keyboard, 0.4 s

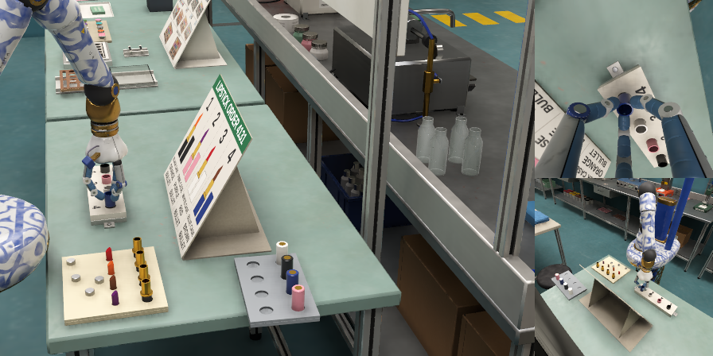R -354 823 1658, -1 100 0, -71 -1 70, 19, tips 0 -16 147, 16 9 147, -15 9 146. Base. Camera 883, 0 43 90, 100 0 0

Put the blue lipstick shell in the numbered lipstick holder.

> f9 x15
